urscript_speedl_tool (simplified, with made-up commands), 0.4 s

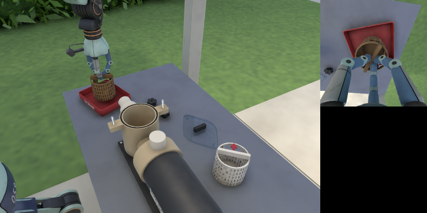R -236 466 777, -1 100 -1, -8 1 100, 5, tips 0 -15 147, 6 4 146, -8 5 145. Base. Camera 1248, -1 63 78, 100 2 0

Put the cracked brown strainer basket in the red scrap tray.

speedl(in_tool([0.001, 0.000, 0.044, 0.00, 0.00, 0.00]), a=5)
rq_move(255)
set_thumb([0.000, 0.003, -0.003])
set_index([0.000, 0.000, 0.000])
set_middle([-0.003, -0.001, 0.000])
set_base([0.000, 0.000, 0.000])
